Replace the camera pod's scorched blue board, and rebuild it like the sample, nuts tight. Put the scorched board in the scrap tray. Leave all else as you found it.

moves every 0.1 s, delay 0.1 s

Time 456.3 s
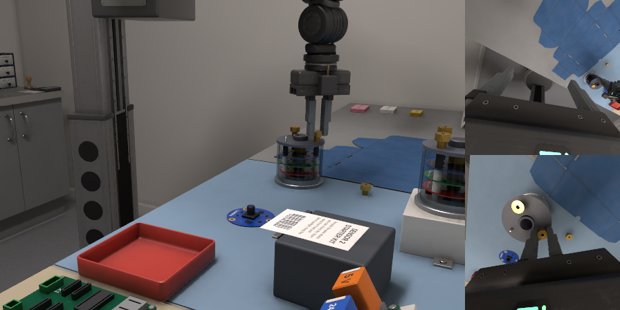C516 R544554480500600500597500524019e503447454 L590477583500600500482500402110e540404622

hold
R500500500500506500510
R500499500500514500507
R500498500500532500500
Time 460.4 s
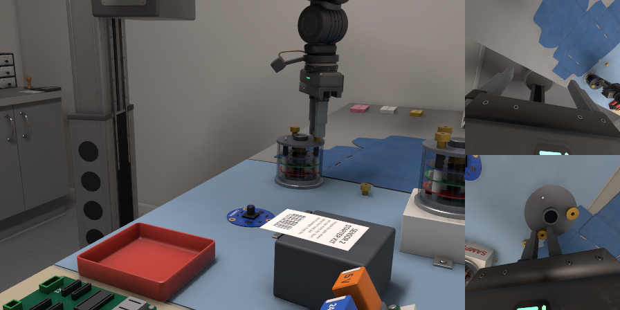C516 R544554480500600500471500596018e498460450 L590477583500600500482500402110e540404622

R500500500500437500500
R500499500500436500500
R500499500500436500500e505489503
R500499500500437500500
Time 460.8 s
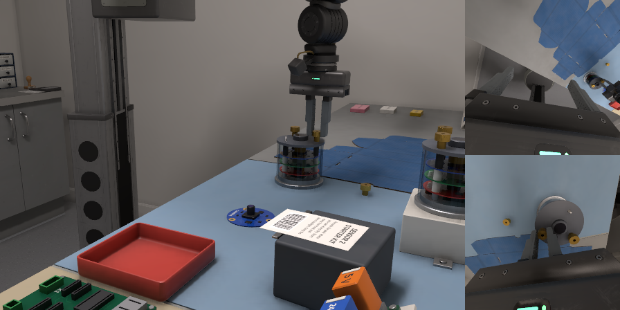C516 R544554480500600500407500537018e499457451 L590477583500600500482500402110e540404622

R500499500500438500500
R500500500500437500500
R499500500500436500500e505488504
R499499500500437500500
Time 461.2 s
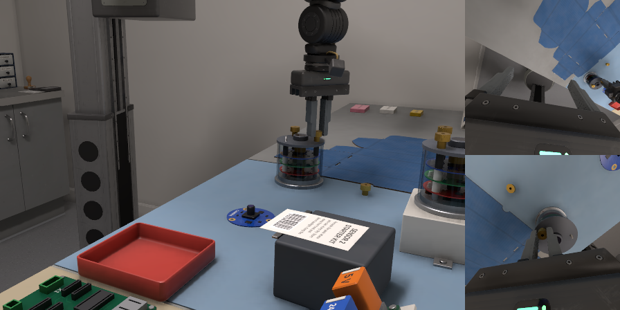C516 R544554480500600500412500452018e501453452 L590477583500600500482500402110e540404622

R499499500500437500500
R500500501500438500500
R500500500500437500500e501497501 Le500501500
R500499500500437499500e499502499 Le500501499
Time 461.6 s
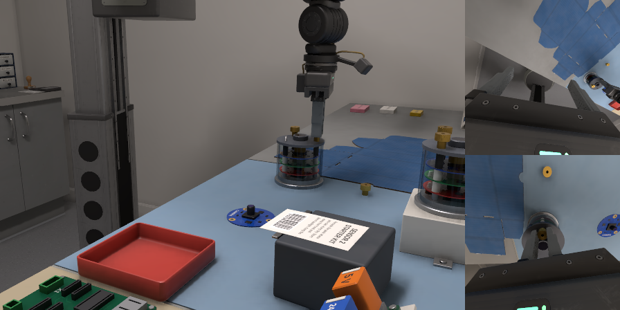C516 R544554480500600500482500402018e503448454 L590477583500600500482500402110e540404622

R500499500500436499500
R500500500500437500500e500501499
R500500500500437500500 Le499497500
R499500500500438500500e500500499
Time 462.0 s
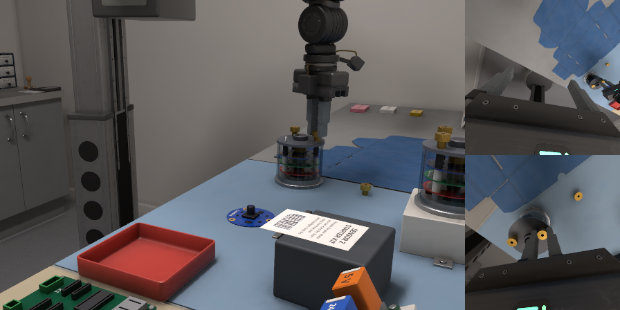C516 R544554480500600500566500425018e503448454 L590477583500600500482500402110e540405622

R500499500500437500500e500500499
R500499500500436500500
R500499500500450500500
R500499500500473500500
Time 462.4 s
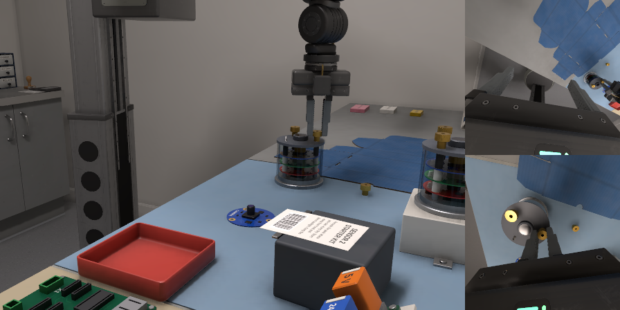C516 R544554480500600500600500503018e503448454 L590477583500600500482500402110e540404622

hold
hold
hold
hold
hold
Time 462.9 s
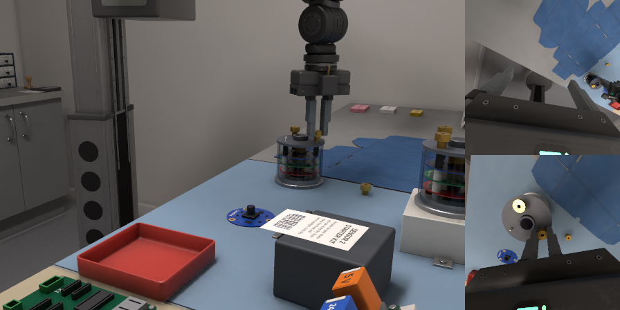C516 R544554480500600500597500526018e503447454 L590477583500600500482500402110e540404622

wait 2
R500498500500506500510
R500497500500515500508
R499497500500534500500
R499499501500551500500
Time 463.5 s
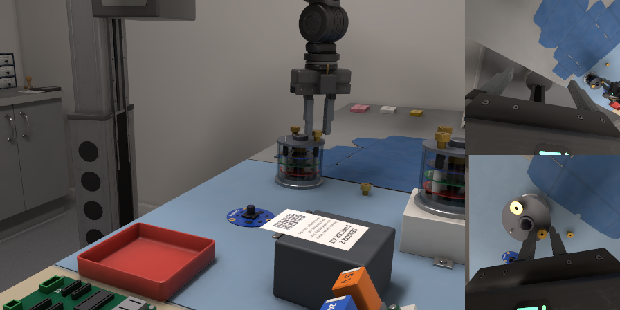C516 R544553480500600500599500512026e503447454 L590477583500600500482500402110e540404622

R499501501500562500500
R500501500500564500500
R500500500500563500500
R500500500500563500500e498508498
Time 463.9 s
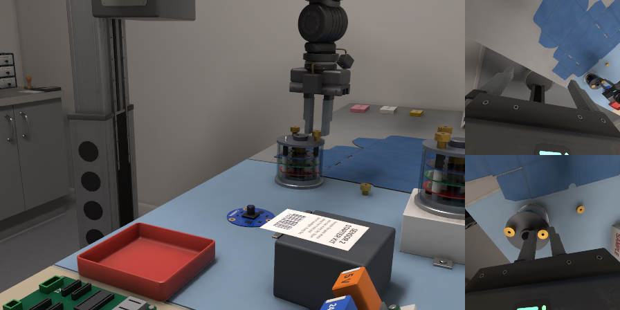C516 R544553480500600500574500433026e501451452 L590477583500600500482500402110e540404622

R500500500500563500500
R500499500500564500500
R500500501500564500500
R500500500500563500500
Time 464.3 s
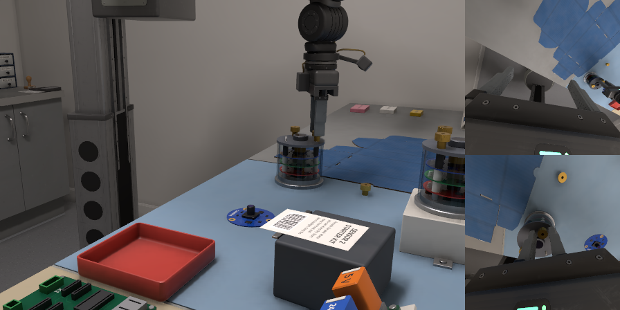C516 R544553480500600500494500400026e500455451 L590477583500600500482500402110e540404622

R500500500500563500500e498508499
R500500500500564500500
R500500501500564500500
R500500501500563500500
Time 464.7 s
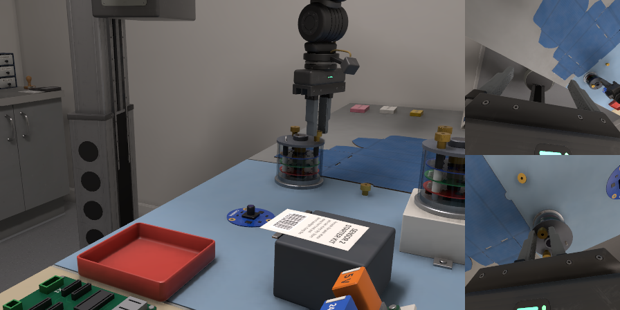C516 R544554480500600500418500443026e498459450 L590477583500600500482500402110e540404622

R499500500500563501500e499503500
R500500500500564500500e502496501
R500499500500563500500
R500499501500563500500e500499500
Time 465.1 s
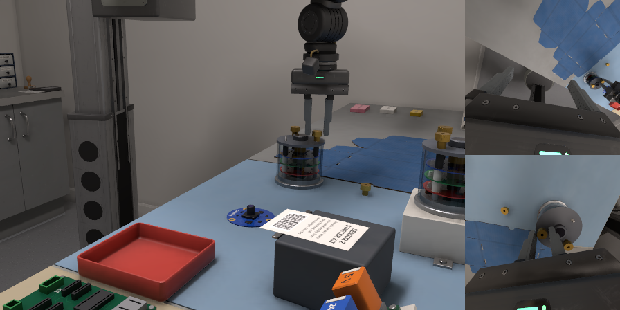C516 R544554480500600500404500528026e498461450 L590477582500600500482500402110e540404622

R500500500500564500500
R500500500500564500500e500500500
R500501500500564500500e500499500
R500500500500564500500
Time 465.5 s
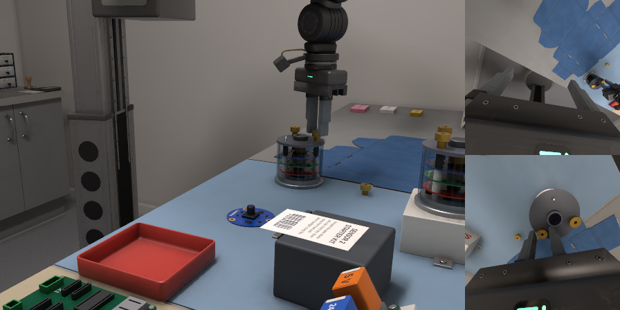C516 R544554480500600500463500593026e498461450 L590477583500600500482500402110e540404622

R500500501501564500500e499506500
R499501500501559500500
R500501500500538500500
R500501500500516500500
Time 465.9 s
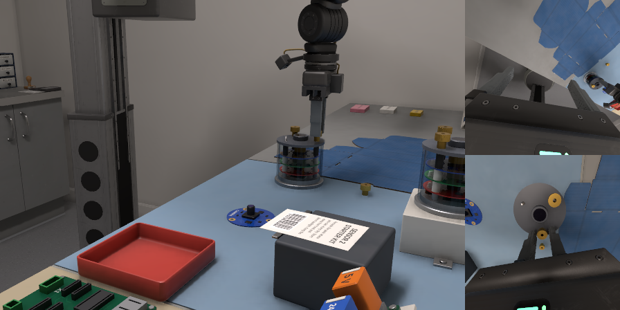C516 R544554480500600500545500589026e497463450 L590477583500600500482500402110e540404622

hold
hold
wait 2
R499499500500500500488
hold
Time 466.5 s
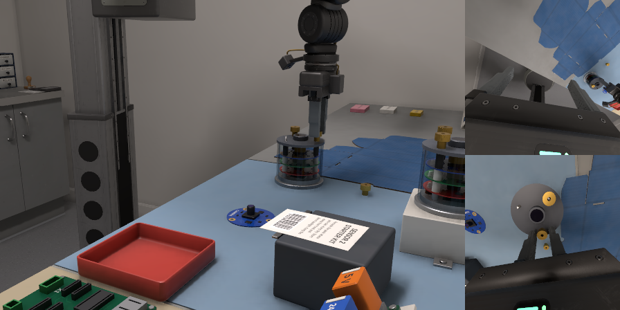C516 R544554480500600500550500587026e497464450 L590477583500600500482500402110e540404622

hold
R500500500
hold
hold
R500500500500494500495
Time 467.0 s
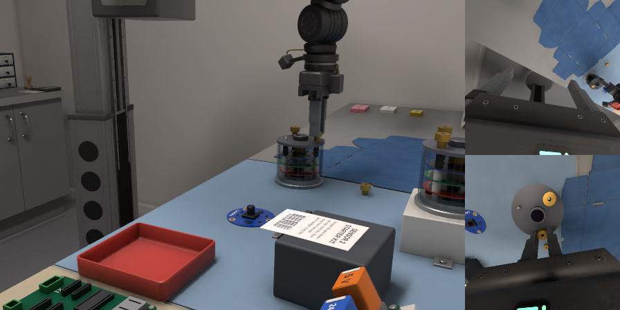C516 R544554480500600500550500587018e497464450 L590477583500600500482500402110e540404622

R500500500500483500500
R500500500500467500500
R500500500500452500500e505491502
R500500500500442500500
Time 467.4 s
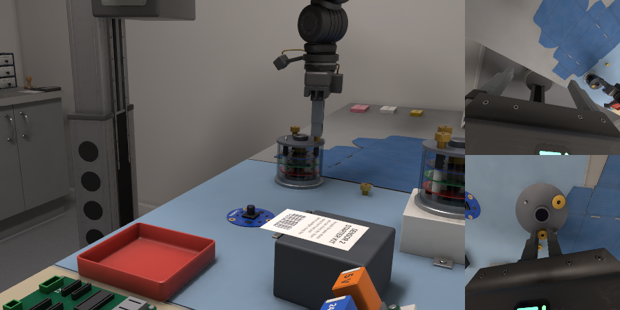C516 R544554480500600500520500598018e497463450 L590477583500600500482500402110e540404622

R500500500500438500500
R500500501500438500500
R500500501500437500500e504490502
R500500501500437500500
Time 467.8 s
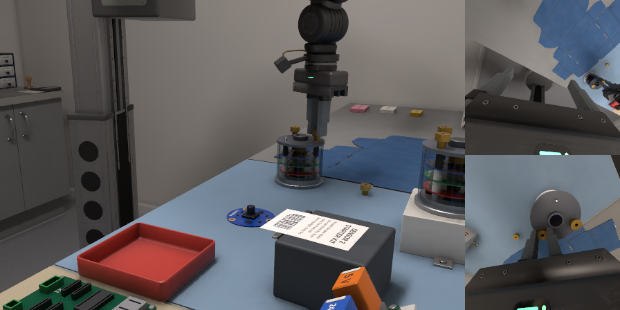C516 R544554480500600500438500579018e498459450 L590477583500600500482500402110e540404622

R500500501500438500500
R500500501500438500500e502489502
R500500501500438500500
R499500501500437500500
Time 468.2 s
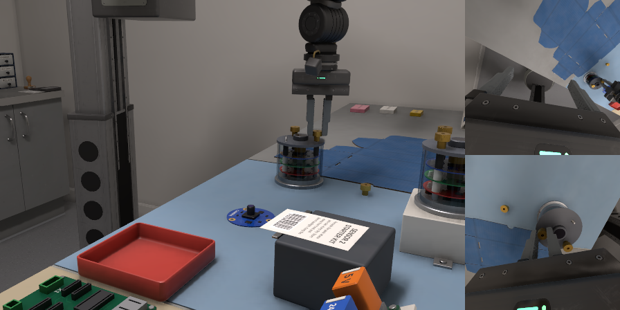C516 R544554480500600500400500502018e500455451 L590476583500600500482500402110e540404622

R499500501500438500500
R499500500500438500500e503489503
R499500500500438500500
R499500500500438500500
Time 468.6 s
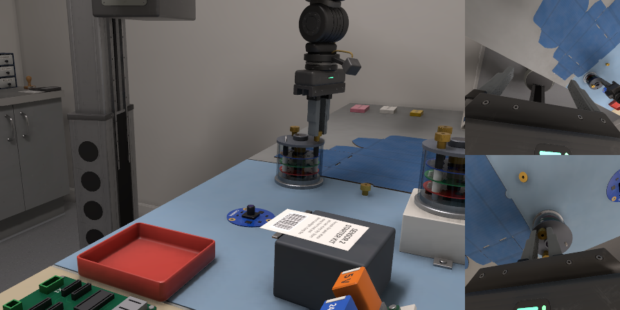C516 R545554480500600500435500424018e502451452 L590477583500600500482500402110e540404622

R499500500500438500500
R499500500500437500500
R499500500500437500500e501498501
R499500500500438500500e499502498
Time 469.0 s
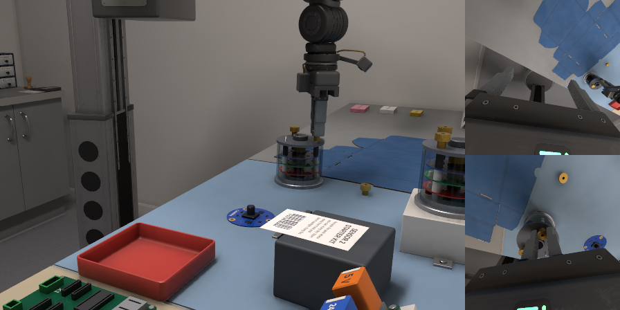C516 R545554480500600500518500402018e503448454 L590477583500600500482500402110e540404622

R499500499500438500500
R499500499500438500500e499501499 Le500500501
R499500499500437500500
R500500500500438500500e499503498
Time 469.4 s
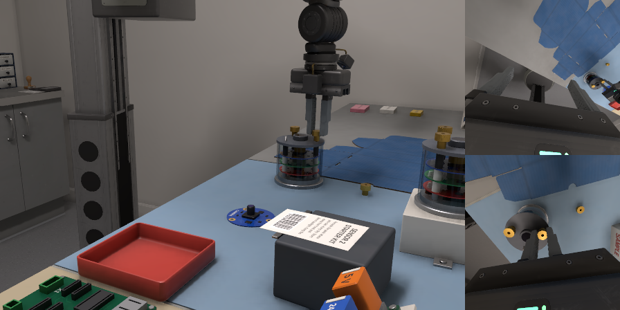C516 R544554480500600500587500451018e503448454 L590477583500600500482500402110e540404622

R500500500500438500500
R500500500500452500500
R500500500500474500500
R500500500500492500500
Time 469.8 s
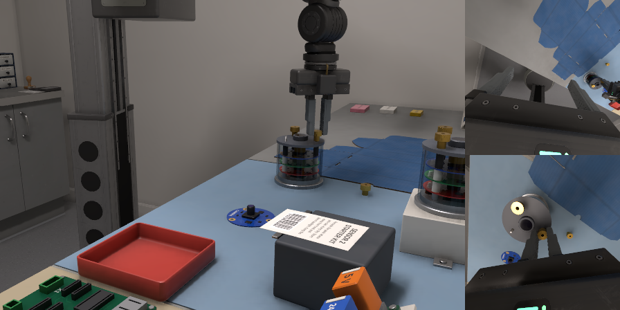C516 R544554480500600500597500523018e503447454 L590477583500600500482500402110e540404622

hold
hold
R500500500500506500510
R500499500500515500508
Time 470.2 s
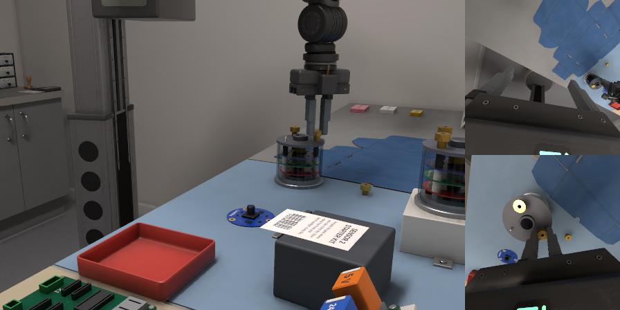C516 R544554480500600500597500526018e503447454 L590477583500600500482500402110e540404622

R500499500500534500500
R500499500500552500500
R500500500500562500500
R500500500500563500500
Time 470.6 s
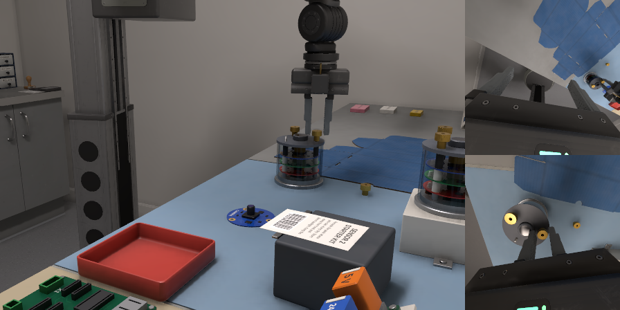C516 R544553480500600500596500472026e502449453 L590477583500600500482500402110e540404622

R499500500500563500500
R500500500500563500500e498509498
R500500500500564500500
R500500500500564500500
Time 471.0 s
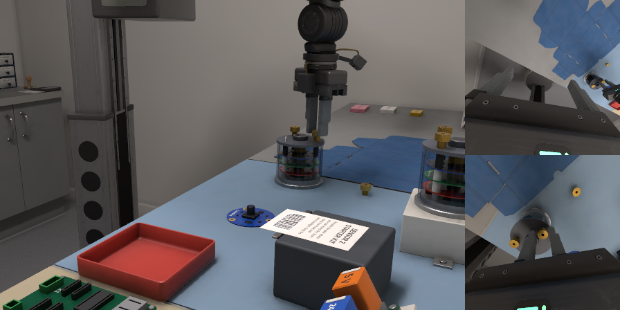C516 R544554480500600500538500407026e500454451 L590477583500600500482500402110e540404622

R499500500500563500500
R500500500500563500500e498507499
R500500500500563500500
R500500501500563500500
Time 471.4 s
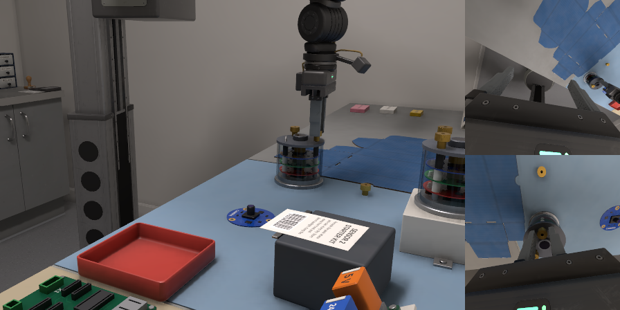C516 R544553480500600500452500413026e499458450 L590477582500600500482500402110e540404622

R499500500500564500500
R500499500500563500500
R500500500500564501500e501500501
R500500500500565500500
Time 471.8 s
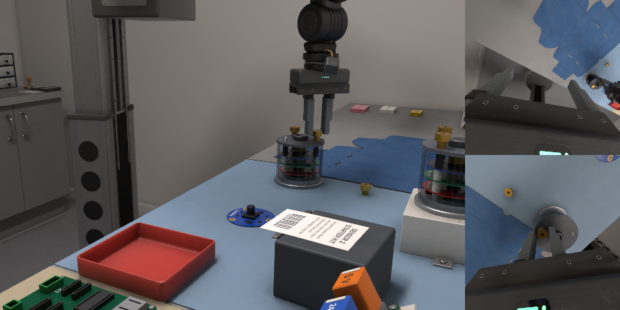C516 R544553480500600500401500483026e497461450 L590477583500600500482500402110e540404622

R501500500500564500500e500500500
R500500501500563500500e500498500
R500500500500563500500
R500499501500564500500e500499500
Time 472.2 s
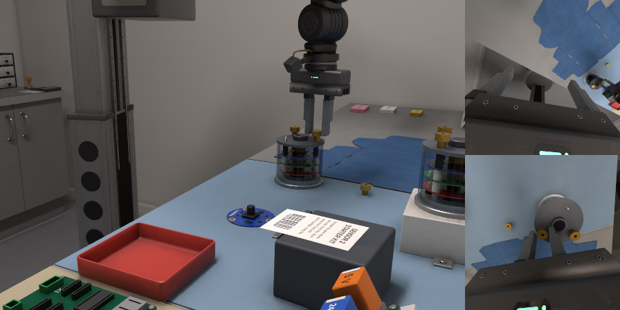C516 R544554480500600500426500567026e498461450 L590477583500600500482500402110e540404622

R499500500500564500500e502498501
R500500500500563500500
R500501500500563500500
R500501500501560500500
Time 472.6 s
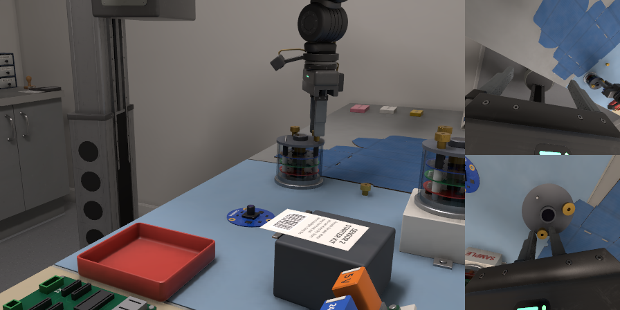C516 R544554480500600500506500600026e498461450 L590477583500600500482500402110e540404622

R500501500501539500500
R499501500500516500500
hold
R500499501
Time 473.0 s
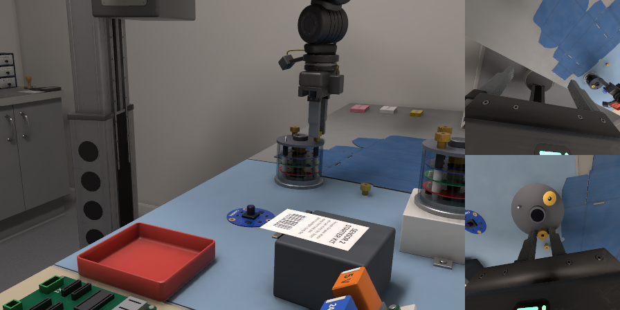C516 R544554480500600500551500586026e497464450 L590477582500600500482500402110e540404622

R500499500500499500488
hold
R500500500
hold
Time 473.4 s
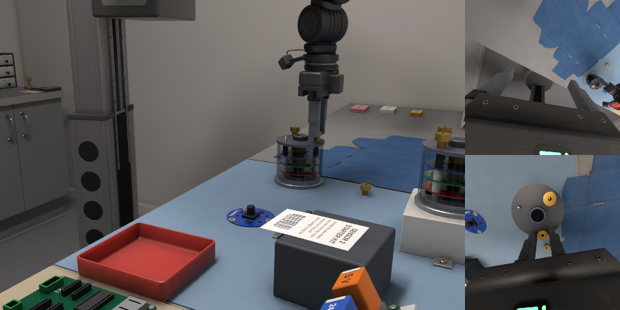C516 R544554480500600500550500587019e497464450 L590477583500600500482500402110e540404622

hold
hold
R500500500500498500495
R500500500500489500500e503494501
R500500500500476500500
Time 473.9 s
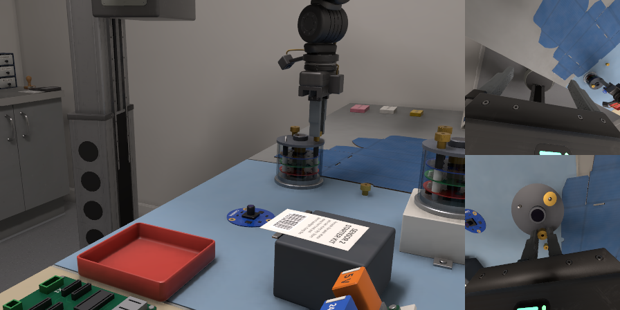C516 R544554480500600500548500588018e497464450 L590477583500600500482500402110e540404622

R500500500500459500500
R500500500500445500500
R500500500500440500500
R500500500500438500500e503490501
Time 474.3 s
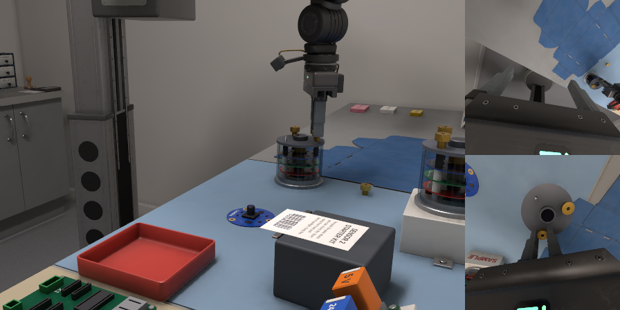C516 R544554480500600500488500599018e497462450 L590477583500600500482500402110e540404622

R500500501500438500500
R500500501500438500500
R500500501500438500500
R500500500500437500500e503488502
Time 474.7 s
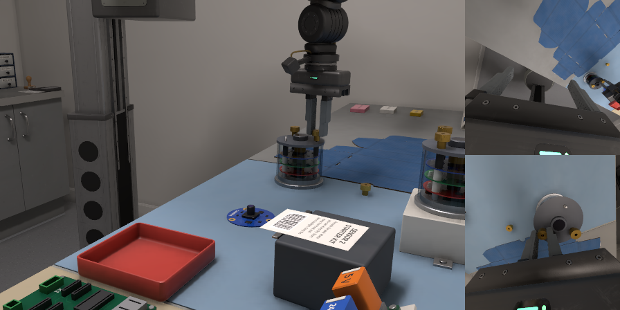C516 R544554480500600500416500554018e499458450 L590477583500600500482500402110e540404622

R500500500500437500500
R500500500500438500500
R500500500500437500500
R500500500500437500500e505489504
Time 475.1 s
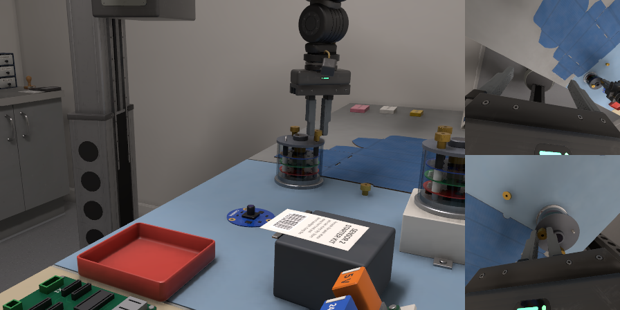C516 R544554480500600500405500470018e500454451 L590477583500600500482500402110e540404622

R500500500500437500500
R500500500500438499500
R499500500500438499500
R499500500500438500500
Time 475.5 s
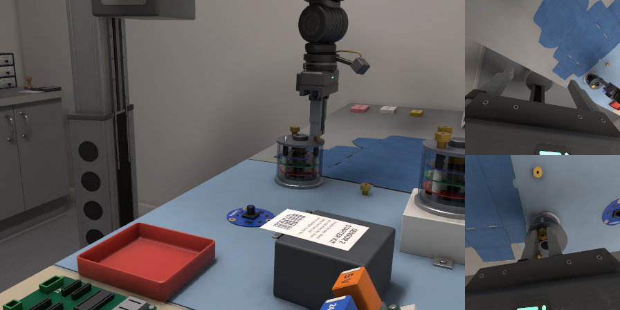C516 R544554480500600500463500407018e502450453 L590477583500600500482500402110e540404623

R499500500500438500500e502495502
R499500500500438500500e500500500
R499500500500438500500
R500500500500438500500e501499501
